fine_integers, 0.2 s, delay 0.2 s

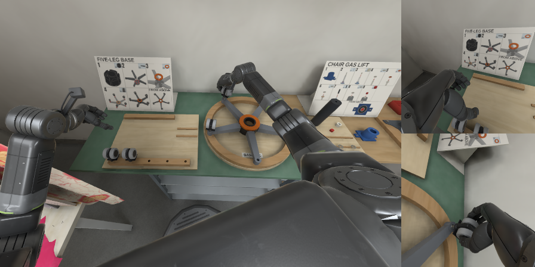R 652 -398 124, 20 -36 -91, 84 55 -3, 39, tips 15 20 124, 20 74 125, 4 74 125, -12 74 121, -28 70 109. L 529 195 228, 16 -43 -89, -94 -34 -1, 60, tips 15 -9 124, 21 -85 126, 4 -84 125, -12 -85 122, -28 -87 109. Base. Head -20 54. Camera 66 -26 649, 55 -20 -81, -34 -94 0
65219,-39791,12353,13041,24379,-3203,3943,1478,1965,12411,2012,7416,12522,403,7398,12497,-1248,7351,12137,-2793,7036,10937,52904,19522,22776,23099,-16210,5595,6008,1514,-938,12434,2112,-8464,12563,393,-8428,12549,-1234,-8475,12175,-2797,-8682,10946,0,0,0,-3499,9383

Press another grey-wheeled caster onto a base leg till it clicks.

65472,-39833,10953,13036,24367,-3202,2451,1629,6367,10616,1993,4838,11728,461,6032,12081,-1181,6645,11982,-2786,7022,10936,52901,19513,22779,23095,-16211,5619,6018,1556,-963,12437,2073,-8531,12558,396,-8445,12552,-1231,-8493,12176,-2794,-8679,10948,-8,11,4,-3491,9383
